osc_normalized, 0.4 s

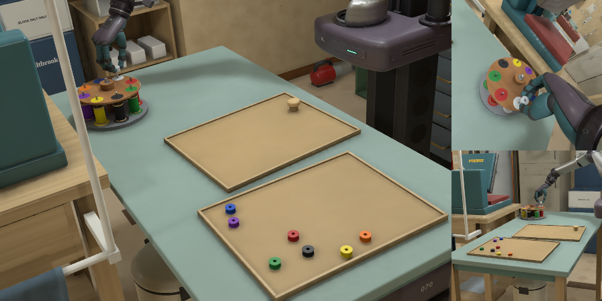R 625 -372 898, 0 1 -100, 94 33 0, 15, tips 15 32 124, 24 62 125, 7 63 125, -10 43 56, -22 42 51. Base. Camera 1058 1156 1501, -38 -77 -51, -87 49 -10

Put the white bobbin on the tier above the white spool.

[0.005, 0.003, -0.002, 0.000, 0.000, 0.000, 1.00, 0.000, 0.000, 0.000, 0.000, 0.000, 0.000, 0.000, 0.000, 0.000, 0.000, 0.000, 0.000, 0.000, 0.000, 0.000, 0.000, 0.000, 0.000]
